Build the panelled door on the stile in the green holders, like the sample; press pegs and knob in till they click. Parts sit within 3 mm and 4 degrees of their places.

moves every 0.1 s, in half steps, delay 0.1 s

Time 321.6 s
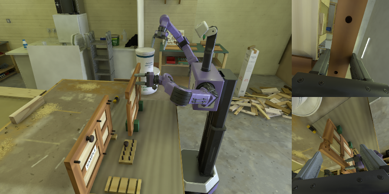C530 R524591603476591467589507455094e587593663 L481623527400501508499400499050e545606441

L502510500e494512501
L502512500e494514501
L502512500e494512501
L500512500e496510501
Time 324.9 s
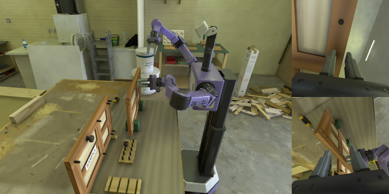C530 R509598585482592465593504464046e575590654 L487628525401511507489401500022e544612439

R418540404498480498500 L520452400500502453500
R418542404498480498500 L521474384503504452500
R420546404498480498500 L521498376503504452500
R423554409498478498500 L520520371503506452500
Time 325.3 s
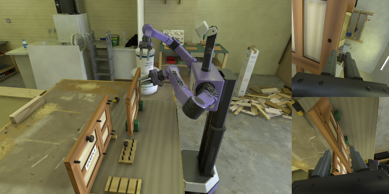C530 R495605569488592463597502475046e562589641 L490621508407537507463407500022e559614425

R430566416498478498500 L517540373503506452500
R438576428498480498500 L513556376503506452500
R456584451500486498500 L507570383503506452500
R474586473500492500500 L502582391503508452500
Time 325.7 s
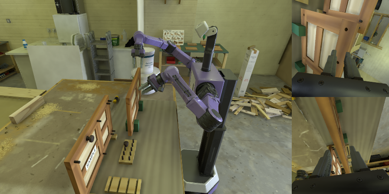C530 R484616555495592461599500488046e551593625 L493627486422561511439421500022e576624415

R489584492500496500500 L495592404503508452500
R498582500 L492598413503508452500
R502580502 L485604426505508452500
R500578502 L480606433505508452500
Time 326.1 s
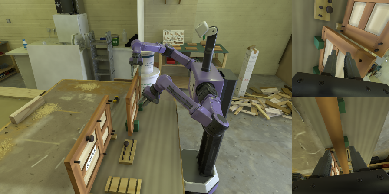C530 R482630553497592461600500490046e547600625 L492643469442580516419441502022e584630413

R500566500 L474608444505508452500
R500548500 L470608452504508454500
R502528500 L466606463504508454500
L465602469504506454500
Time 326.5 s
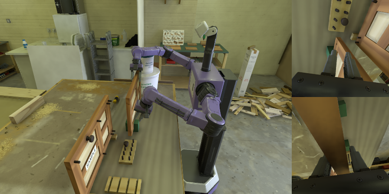C530 R482641553496592461600500490046e546605629 L487661460468592521406466505022e580630414

L466594473504506456500
L468584474504506458500
L476564475504504466500
R500500500 L484542479503502474500
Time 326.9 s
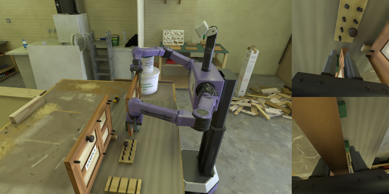C530 R482642553496592461600500490046e546605630 L481677455494597525401492509022e567627418

L493522484
hold
hold
hold
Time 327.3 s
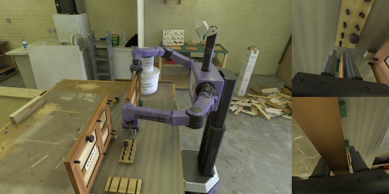C530 R482642553496592461600500490046e546606629 L480681453503596526400500509022e561626421

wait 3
R500500500
R498506500
R498512502
R498514502
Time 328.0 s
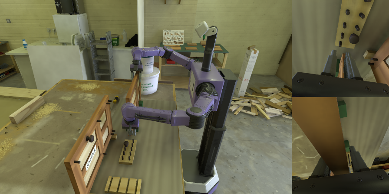C530 R482642553496592461600500490046e546606629 L480681453502597526400500509022e561626421

R498514502500500500460
R500508500500500500460
R500504500500500500460
R500504500500500500490
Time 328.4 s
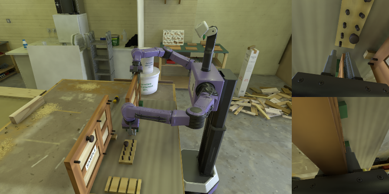C530 R481644553496592461600500490028e545607630 L480681453502597526400500509022e561626421

R498508502500500500490
R498514502500500500490
R498518502
R498520502
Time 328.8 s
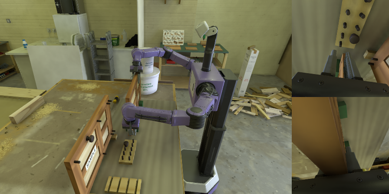C530 R482644553497592461600500490029e545607630 L480681452502597526400500509022e561626421

R496522501
hold
R494524501
hold
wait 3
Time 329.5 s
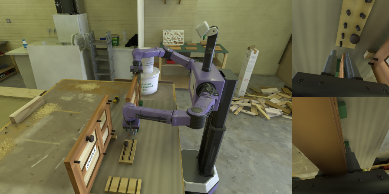C530 R482644553496592461600500490029e545607630 L481681452502597526400500509022e561626421

L495518505
R494524501 L496536511498502500500
L497562518
L496576522e491524502
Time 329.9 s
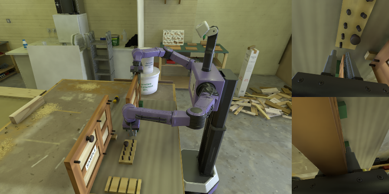C530 R482645553496592461600500490029e545607630 L481684453502597525400500510022e561627422

L496580522
L496574520
L497560516
L498546512
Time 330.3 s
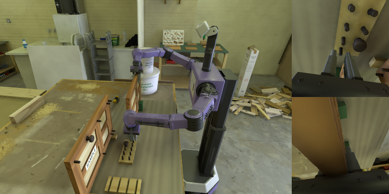C530 R482645553496592461600500490029e545607630 L481697457502597525401500510022e559630422

L497528508
hold
hold
L496504501500500498478
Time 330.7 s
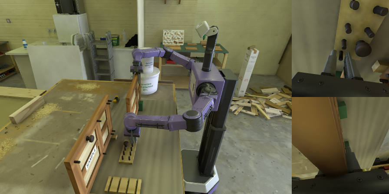C530 R482645553496592461600500490029e545607630 L481701458502597525400500510022e558632423

hold
hold
hold
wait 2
L498484502
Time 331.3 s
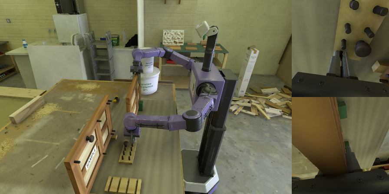C530 R482645553496592461600500490029e545607630 L481701458502597525400500510009e558632423

L498464502
L498442502500500500500
L502434502500500502500
L523434510497502508500
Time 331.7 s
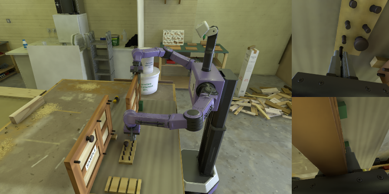C530 R482645553496592461600500490029e545607630 L481695458502597525400500510009e559631422

L549438523493504515500
R494524501 L571446544492506521500
L582454564489508524500
L576460583489508528500
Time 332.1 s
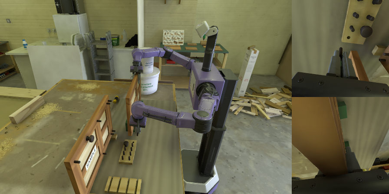C530 R482645553496592461600500490029e545607630 L490684462493597522401490512009e568629418

L563464599490508531500
L547466612492508533500
R494526501 L535468620492508533500
L523474628492508535500
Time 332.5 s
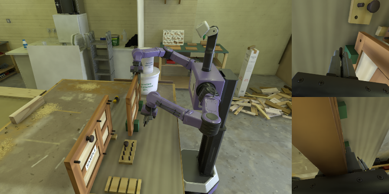C530 R482645553496592461600500490029e545607630 L501678479476596516405473518009e577630415

L513478630493510537500
L506484633493510537500e423478533
L500488634495512540500e408480548
L495494635495512540500e395478564
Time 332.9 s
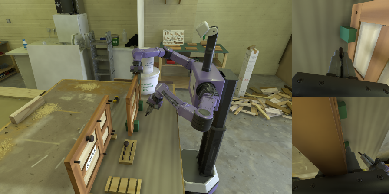C530 R482645553496592461600500490029e545607630 L504674500456589513414455524009e568627418

L493498637497512540500
L491504637497512540500
L491510637496512542500
L492516635494514542500
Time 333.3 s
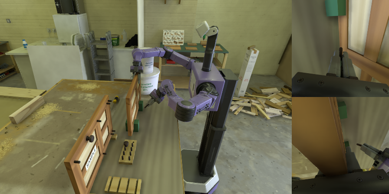C530 R482645553496592462600500490029e545607630 L504673523437577514429437531009e549622430

L492520635494514542500
L492528633494514542500
L494534631494514542500
L497540630494516544500
